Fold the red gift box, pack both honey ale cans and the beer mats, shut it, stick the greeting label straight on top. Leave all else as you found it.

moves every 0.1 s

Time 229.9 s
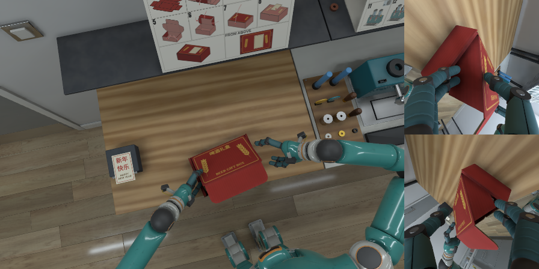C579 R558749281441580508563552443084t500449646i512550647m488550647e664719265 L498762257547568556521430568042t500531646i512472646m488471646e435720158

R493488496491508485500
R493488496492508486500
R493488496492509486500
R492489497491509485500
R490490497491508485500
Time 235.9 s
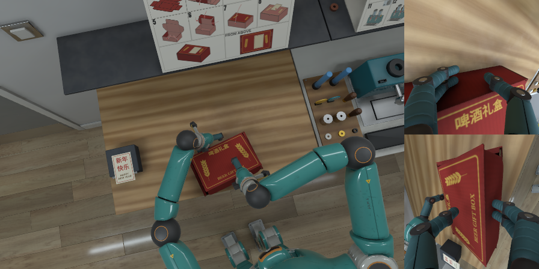C579 R532761266484591539535542417060t500468644i512545646m488546646e608695273 L513783294541590511583458537046t500532646i512470647m488467647e472729214

R500510501508501503500 Lm500503500
R500510500508501503500
R500512500508501504500 Lm500504500
R499511500507501504500
R498507502505501503500
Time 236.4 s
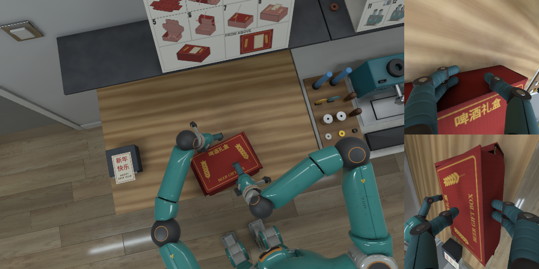C579 R533766263480585548533552421059t500468644i512544646m488545646e606697273 L513783294541590511583458537046t500532646i512470647m488467647e472729214

R498504504 Lm500505500
hold
hold
Lm500505500
hold
Lm500506500
Lm500506499
hold
hold
Lm500506499
hold
hold
hold
hold
hold
hold
hold
hold
hold
Lm500507499
Lm500507498
hold
hold
hold
hold
hold
hold
Lm500506499
hold
hold
hold
Lm500506500
hold
hold
hold
Lm500507499
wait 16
Lm500508499
hold
Lm500508498
hold
hold
hold
Lm500507499
hold
hold
hold
hold
Lm500506499
hold
hold
hold
hold
hold
hold
hold
R497503505502500501500
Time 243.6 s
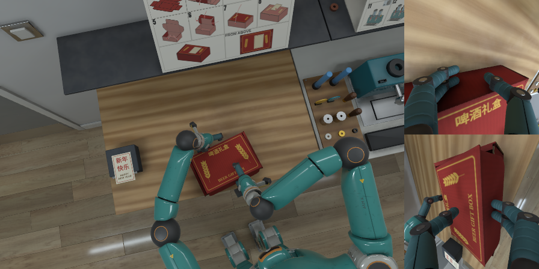C579 R533766263480585549532553422059t500468644i512543646m488544646e605697274 L513783294541591511583458537045t500532646i512470647m488469646e472729214

R498503503498498499500t500499500
R499503502494496498500t500496501 Lm500506500
R499499503494498498500t500494501i500496500
R498494505496500498500t500494501
R497491506497500499500i500496500m500495500
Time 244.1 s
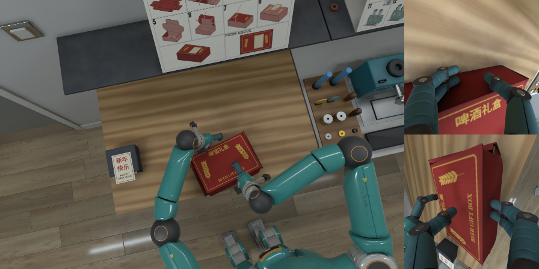C579 R533766263482590540538544419062t500463645i512542646m488542646e608697274 L513783294541591511583458537045t500532646i512470647m488469647e472729214

R497491507497500499500i500495500m500494500
R497491507498500499500i500494500m500493500e503492499
R497491507498500499500i500493500m500492500
R497494506i500492500 Lm500505499
R498498504m500491500
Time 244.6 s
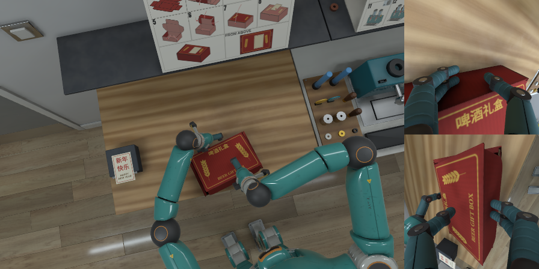C579 R532762265484592535539539417063t500461646i512542646m488542646e609694273 L513783294541590511583458537045t500532646i512470647m488469647e472728214

Ri500491500m500490500
hold
Rt500504500i500497500m500496500
R498497505499501500500t500505500i500499500m500499500
R497495507498501500500t500505500i500501500m500501500
R497496507500500501500i500496500m500496500 Lm500505499
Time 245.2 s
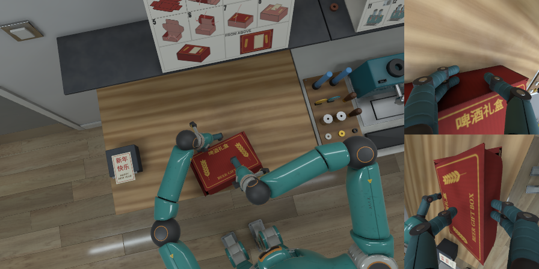C579 R532761266484593533539536416061t500465646i512543646m488544647e609694273 L513783294541590511583458537045t500532646i512470647m488469647e472728214

R497497506503500501500t500503499i500492500m500492500
R498498505i500491500
hold
Lm500504499
R498500504
hold
hold
hold
hold
hold
Lm500505499
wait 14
Lm500504499
hold
hold
hold
hold
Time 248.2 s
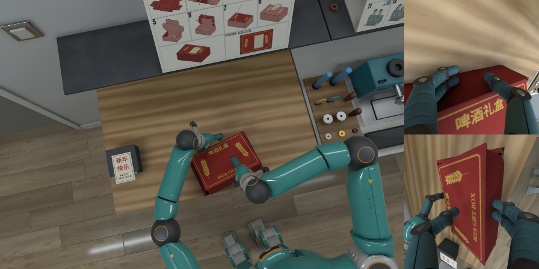C579 R532760267484593534540538416060t500468645i512545646m488545647e609694273 L513783294541590511583458537045t500532646i512470647m488469647e472728214

hold
Lm500505500
hold
hold
hold
hold
hold
hold
hold
hold
hold
hold
Lm500505499
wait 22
Lm500504499
hold
hold
R499499502
R499496500
R499493501
R498492504
R498494504
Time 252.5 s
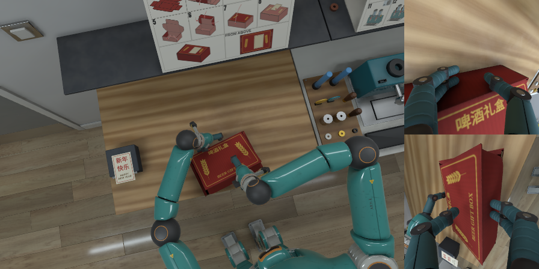C579 R532758267484592535539538416056t500468645i512541647m488542647e610692273 L513783294541590511583458537045t500532646i512470647m488469646e472728214

hold
Lm500505500
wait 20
Lm500505499
hold
hold
hold
Lm500504499
hold
hold
hold
hold
hold
hold
hold
hold
hold
hold
hold
hold
hold
hold
Lm500505500
hold
hold
hold
hold
hold
hold
hold
hold
hold
hold
hold
hold
hold
Lm500504499
hold
hold
hold
hold
hold
hold
hold
hold
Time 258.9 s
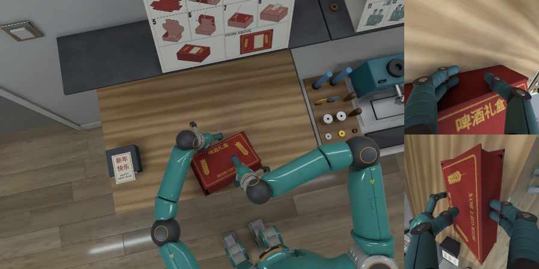C579 R532757267484592535539538416055t500468645i512540647m488541647e610692273 L513783294541590511583458537045t500532646i512470647m488469646e472728214

R497499506
R495498509
hold
hold
hold
Lm500505500
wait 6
Lm500505499
hold
hold
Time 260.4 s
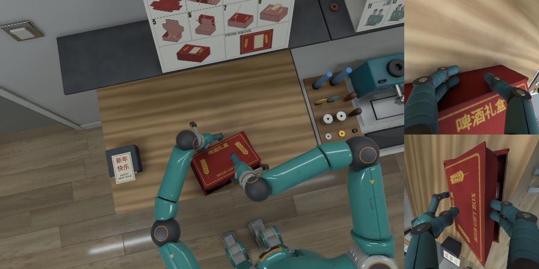C579 R531756269484592535539538416055t500468645i512540646m488541647e609692273 L513783294541590511583458537045t500532646i512470647m488469647e472728214

R499505501
R500509499
R501511498
R501511498 Lm500504499
R500511498
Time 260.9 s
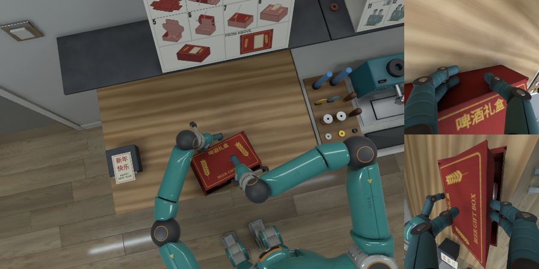C579 R531761268484592535539538416054t500468645i512539646m488540647e609694273 L513783294541590511583458537045t500532646i512470647m488469647e472728214

R500510498
hold
R500502501
hold
hold
hold
hold
hold
hold
Lm500504500
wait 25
Lm500505499
hold
R500501502
R501506498501500501500t500499500i500498500m500498500
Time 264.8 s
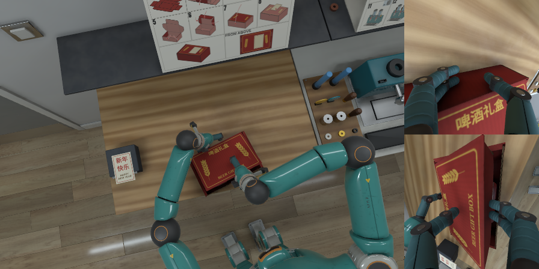C579 R531763267484592535539538416053t500468645i512539646m488539647e609696274 L513783294541590511583458537045t500532646i512470647m488469646e472728214

R503513491502499501500t500495501i500499500m500499500 Lm500504499
R505513488498498499500t500491501i500502500m500501500
R505508490492499496500t500491501m500502500e500501500
R504505492487500494500t500493500i500503500 L499489500
R504505492486500493500t500495500i500502500 L494471502m500503500
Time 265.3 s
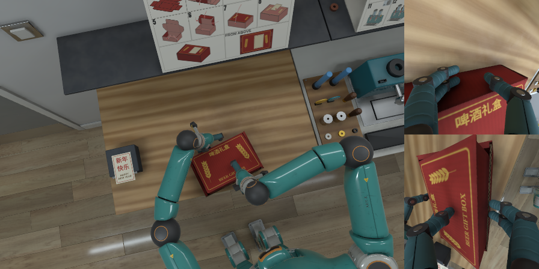C579 R533767262487596526542529414065t500458646i512540646m488540647e609697274 L513781294542590511582458538044t500532646i512470647m488471646e472728214

R503508493488500494500 L489462500500499501500m500501500
R502511495491500495500 L484465494500499502500m500498501
R501514496492500496500t500502500 L480472485501499503500m500497501
R501514497492500497500t500504500 L476478476501498504500m500497501
R501510498494500498500t500505500 L474483470501498505500
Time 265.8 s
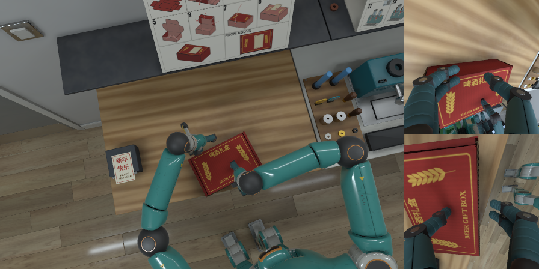C579 R535773259495600509544510410070t500453645i512541646m488541647e608702275 L504764288537592513583461539044t500532646i512470647m488470647e462719208

Rt500506500 L474485469501498506500
L481488477
Rt500506500 L492495490500500502500
Rt500507500
L500500501499500500500
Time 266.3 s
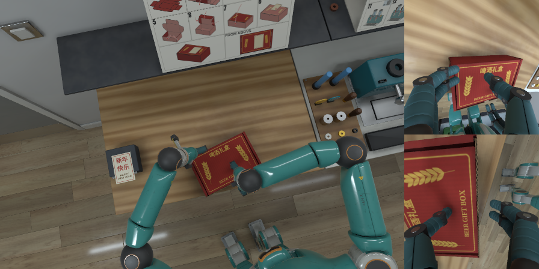C579 R535774259496600507543508410069t500455645i512541646m488541647e608703275 L496760279530594515585466540045t500532646i512470647m488470647e453715199

Rt500507500
Rt500506500i500499500m500499500
R502491500t500511500i500491500m500491500
R504475501500500499500t500513500i500488500m500488500
R511467506503500501500t500508500i500492500m500493500
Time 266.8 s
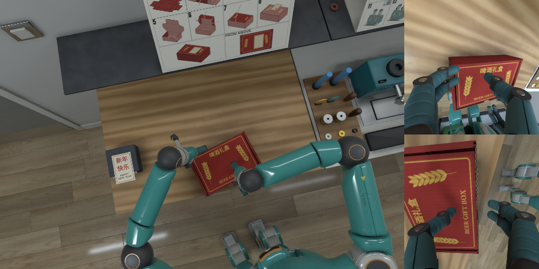C579 R535771259496600507543508410058t500462645i512537646m488537647e609700275 L496760279531594514585466540045t500532646i512470647m488470647e453715200

R523473512506500503500t500509499i500493499m500493499
R532480517509500504500t500503500i500497500m500496500
R536484519510500504500t500509498i500493499m500492499
R537485519510500505500t500518495i500485497m500485497e548488495
R536485519510500505500t500504500i500497500m500497500e548488491 Le499497499
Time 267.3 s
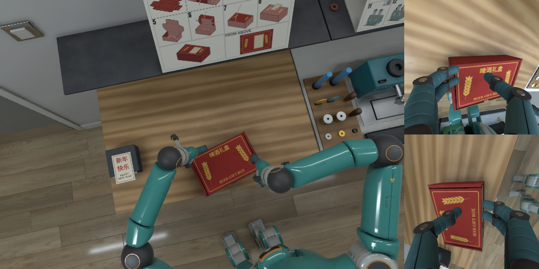C579 R550758267490597521542523412036t500474644i512527646m488526646e630693274 L496760279531594514585466540045t500532646i512470647m488470647e453715200

R527489514507500503500t500494502i500503501m500504501
R512495506503500501500
hold
hold
hold
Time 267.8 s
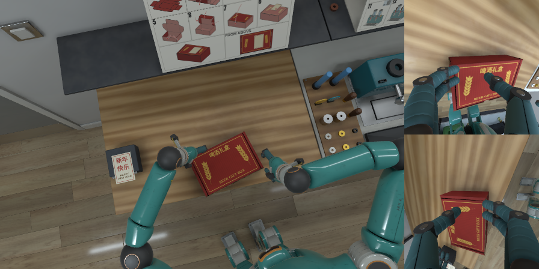C579 R559754272486595529541533415039t500471645i512527646m488528647e640691272 L495760279531594514585466540045t500532646i512470647m488470647e453714200

Rt500505501i500499501m500499501
Rt500522503i500495504m500495504
Rt500543499i500489507m500489507
Rt500558488i500484508m500484507
Rt500549483i500485505m500484505
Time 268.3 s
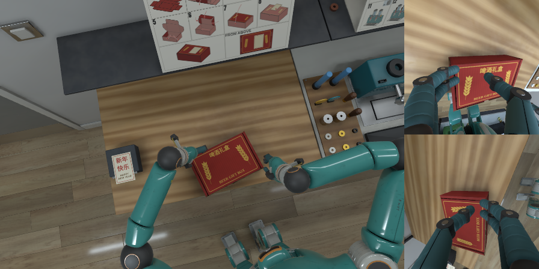C579 R559754272486595529541532415000t500507647i512521654m488521654e639691272 L496760279531594514585466540045t500532646i512470647m488470647e453714200

Rm500489502
Rt500521486
Rt500520486i500489499m500489499
Rt500518486i500490499m500490499
Rt500517488 B499503500
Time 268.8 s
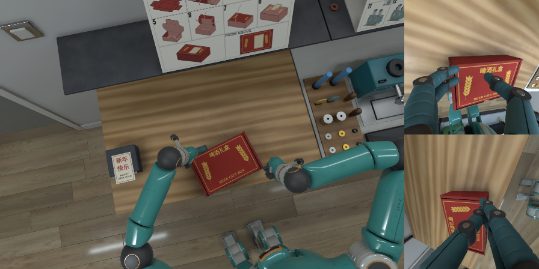C579 R559754272486595529541532415000t500521644i512523658m488523658e639691272 L496760279531594514585466540045t500532646i512470647m488470647e453714200

Rt500518486i500489499 B497510502
Rt500518486i500489499m500488498 B494518504
Ri500488499m500488499 B491524505
Rt500518485i500488499m500489499 B489528505
Rt500519483m500489499 B490527505
